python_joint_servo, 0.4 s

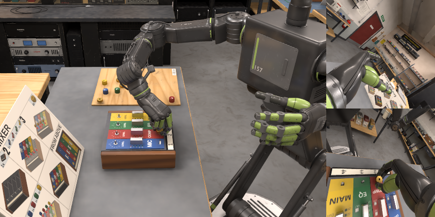R joints 78 45 -84 90 117 -77 -74, 435 -147 94, -1 -1 -100, -43 91 -1, 17, tips 15 30 124, 24 63 125, 6 62 125, -10 43 56, -22 42 51. L joints 21 28 19 138 43 -61 92, 469 255 419, 63 -77 9, -76 -64 -13, 96, tips 15 12 123, 21 -106 124, 4 -106 125, -13 -107 122, -28 -104 102. Torso joints 456. Base. Camera 951 600 782, -48 -68 -55, -82 57 2
right.servo_j([1.355, 0.778, -1.461, 1.578, 2.035, -1.340, -1.297])
right.gripper.move(0.017)
right.move_thumb(0.015, 0.030, 0.124)
right.move_index(0.024, 0.063, 0.125)
right.move_middle(0.006, 0.062, 0.125)
right.move_ring(-0.010, 0.043, 0.056)
right.move_little(-0.022, 0.042, 0.051)
left.servo_j([0.375, 0.482, 0.337, 2.406, 0.753, -1.072, 1.598])
left.gripper.move(0.096)
left.move_thumb(0.015, 0.012, 0.123)
left.move_index(0.021, -0.106, 0.124)
left.move_middle(0.004, -0.106, 0.125)
left.move_ring(-0.013, -0.107, 0.122)
left.move_little(-0.028, -0.104, 0.102)
torso.move(0.456)
base.move(0.000, 0.000, 0.000)

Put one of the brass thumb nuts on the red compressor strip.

right.servo_j([1.387, 0.989, -1.558, 1.927, 1.652, -0.869, -0.366])
right.gripper.move(0.002)
right.move_thumb(0.016, 0.045, 0.121)
right.move_index(0.023, 0.057, 0.123)
right.move_middle(0.006, 0.056, 0.123)
left.servo_j([0.379, 0.482, 0.334, 2.402, 0.751, -1.072, 1.598])
